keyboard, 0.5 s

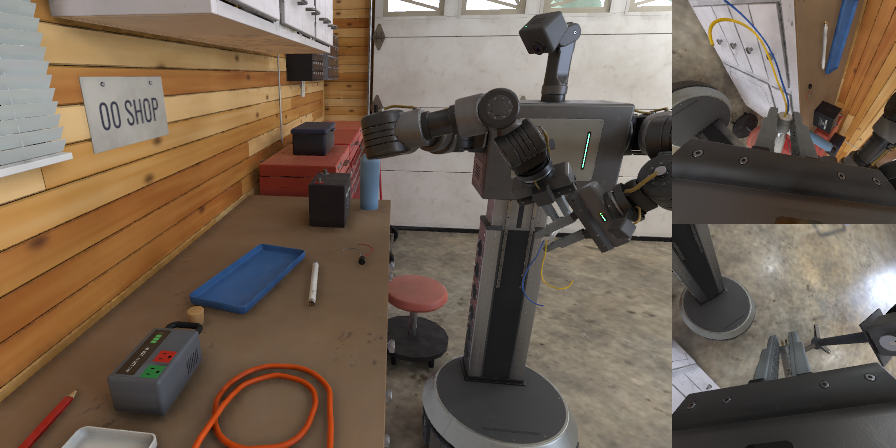R 485 286 840, 62 77 16, 71 -45 -54, 14. L 396 293 720, -60 65 47, -50 -76 41, 18. Camera 492, 0 34 94, 100 0 0

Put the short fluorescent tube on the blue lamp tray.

R> x14 L> d4 f1 w5 x18
